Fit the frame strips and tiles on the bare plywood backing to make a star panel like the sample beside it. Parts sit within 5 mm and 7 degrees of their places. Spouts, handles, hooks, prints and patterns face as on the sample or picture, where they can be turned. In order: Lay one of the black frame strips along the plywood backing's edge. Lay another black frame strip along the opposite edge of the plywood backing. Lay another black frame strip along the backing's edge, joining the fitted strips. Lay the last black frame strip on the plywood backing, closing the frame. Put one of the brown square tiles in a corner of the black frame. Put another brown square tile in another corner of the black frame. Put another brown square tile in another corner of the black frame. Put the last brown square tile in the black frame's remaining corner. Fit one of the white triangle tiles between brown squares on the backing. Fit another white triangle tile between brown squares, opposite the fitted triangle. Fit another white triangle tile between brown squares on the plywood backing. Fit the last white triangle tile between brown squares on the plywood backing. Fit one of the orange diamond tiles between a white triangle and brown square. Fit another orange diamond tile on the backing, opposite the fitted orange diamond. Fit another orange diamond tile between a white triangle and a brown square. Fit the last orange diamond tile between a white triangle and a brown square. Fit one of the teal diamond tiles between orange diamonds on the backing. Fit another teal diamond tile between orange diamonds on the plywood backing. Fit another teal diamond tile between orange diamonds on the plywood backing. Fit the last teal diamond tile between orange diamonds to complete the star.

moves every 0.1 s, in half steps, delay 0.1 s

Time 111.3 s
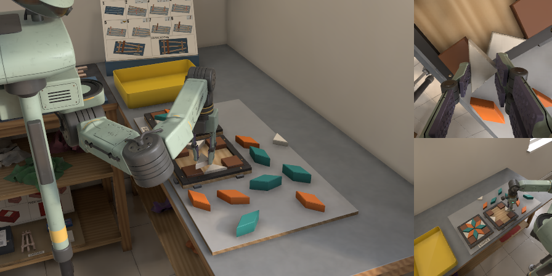C529 R492694571501600500599499484033e465646486

R460500536500460500500
R461504538500460500500
R461506538499462501500
R464514532501466501500
R469520528501470501500
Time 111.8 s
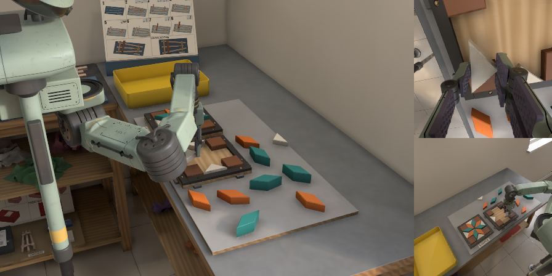C529 R482695581500600500598500520033e472646493

R478518520501478501500
R488510514500488500500
R494506505500494500500
R499502501
hold
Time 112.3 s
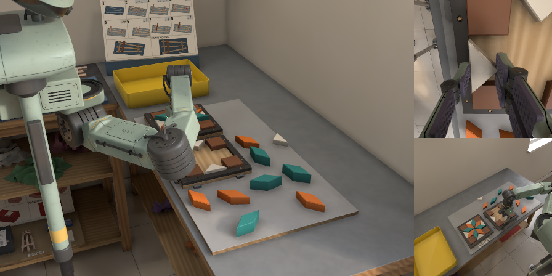C529 R476699586500600500593500537033e476648496

hold
hold
R499504499
R499508499501502499500
R500510500
R500510500
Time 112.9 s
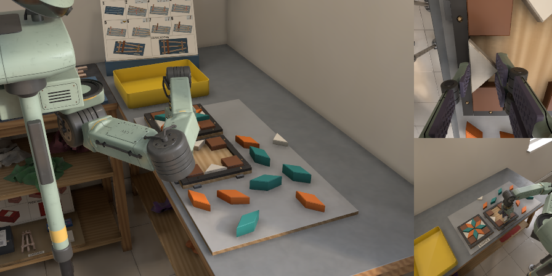C529 R476700586500600501593500536033e476649496

R500510500
R500510500
R500510500
R500510500
R497510500
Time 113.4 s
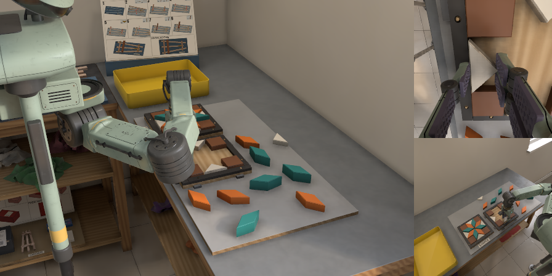C529 R476703586500600501593500536033e476650496

R497510500
R499508499
R499506499
R499504499
R500502500
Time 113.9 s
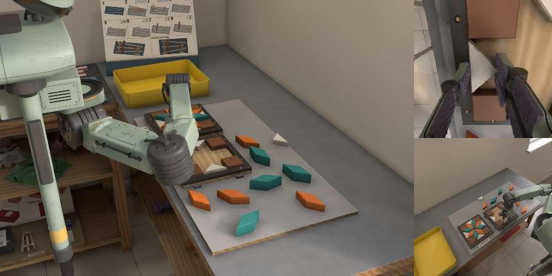C529 R476705586500600501593499536033e476652495

hold
hold
R500500500500500500510
R500500500500500500509
hold
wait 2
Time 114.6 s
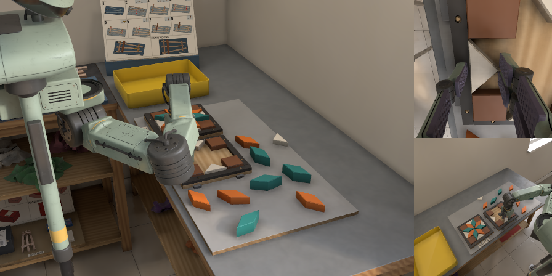C529 R476705586500600500593500536042e476651495

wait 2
R500490500
R501480501500500500510
R511468506
R528462513
R553466522
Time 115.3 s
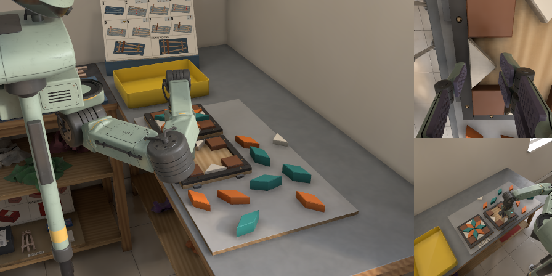C529 R477701586500600500593499536046e476649496

R573474533
R584486540500498500500e536498546
R590494543500498500500e539504551
R590500543
R591500541
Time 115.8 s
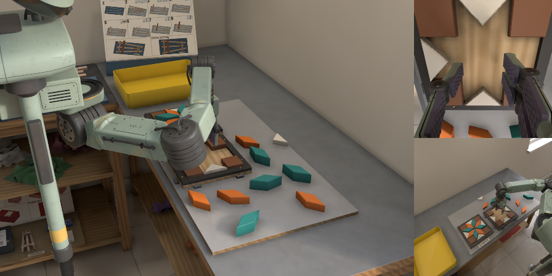C529 R498695596499600500593501537052e486647509

R591500541
R591500541500498497500
R590502543
R593502543
R593502543
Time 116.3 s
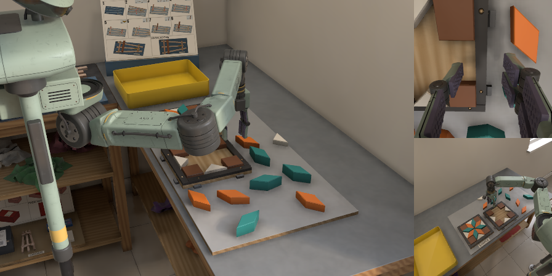C529 R520695606499600500593501538052e492647521

R589502541
R589506541
R590512543500498497500
R582522537
R569528532
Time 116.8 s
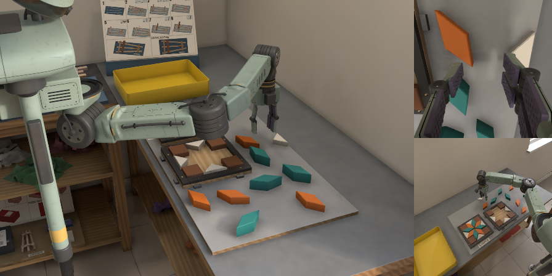C529 R544696618499600500592501538052e499647541

R550524522
R529516514
R514508506
hold
hold
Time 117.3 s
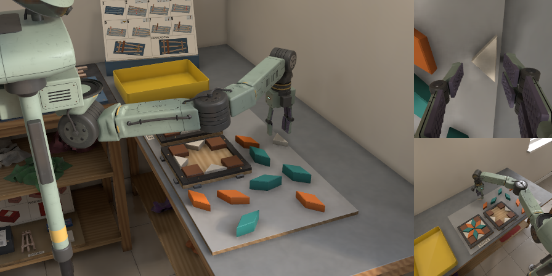C529 R556701623500600500592500538052e500649553

hold
R500506500
R500514500
R500522500
R500524500
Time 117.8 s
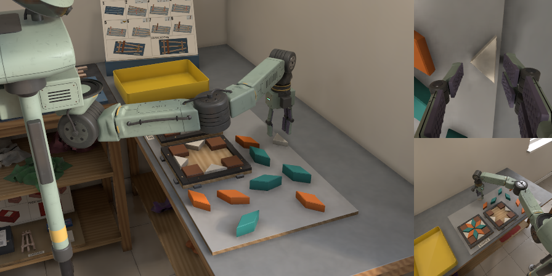C529 R556702624500600500592500539052e500650553

R500522500
R500518500500500500490
R500512500
R501506499
hold
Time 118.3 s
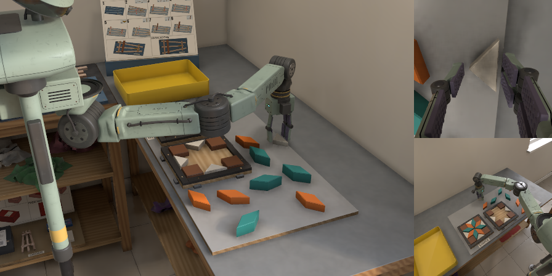C529 R556708624500600500592500539047e500652552

hold
R500500500500500500487
hold
hold
hold
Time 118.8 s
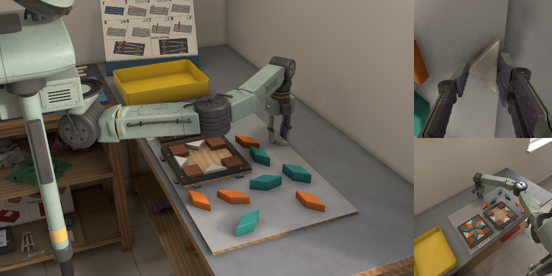C529 R556708623500600500592500539038e500652552

hold
hold
hold
hold
R500490500
R497480500
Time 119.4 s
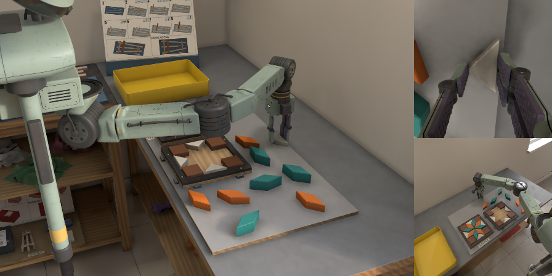C529 R556708623500600500592500539037e500652552

R489462497
R475452487
R454454477
R435462464
R424476461e485498424
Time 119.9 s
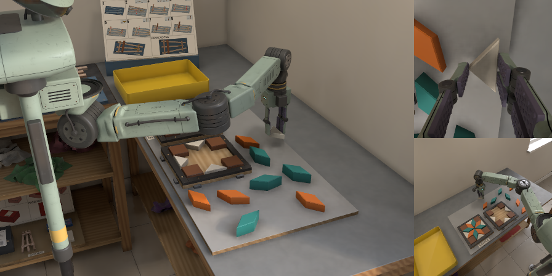C529 R551698621501600500592499539037e499648547

R419488458500502503500e484506426
R420496459e481500431
R420500459e479500435
R419504458
R419506458
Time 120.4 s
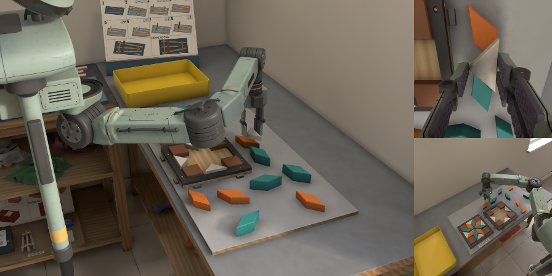C529 R530695610501600500593499538037e495647527

R428512462500502503500
R436518469
R456518478
R472512487
R487506495
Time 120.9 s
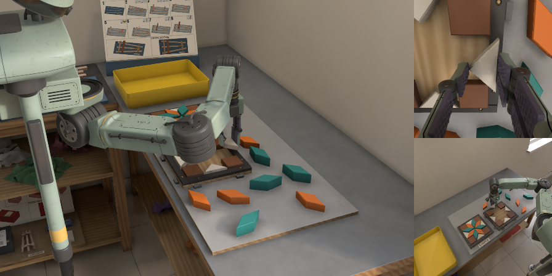C529 R512698600501600500593499537037e489648513

hold
hold
hold
R500502500
R501506499
R501510499
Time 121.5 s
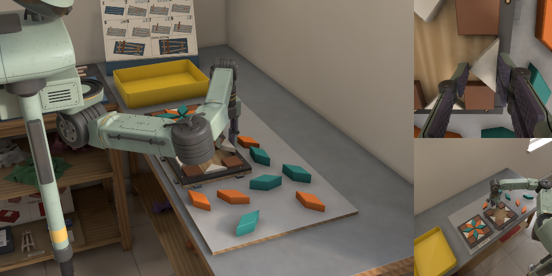C529 R511699600500600500593500537037e488649513

R501510499
R500510500
R500510500
R500510500
R500510500
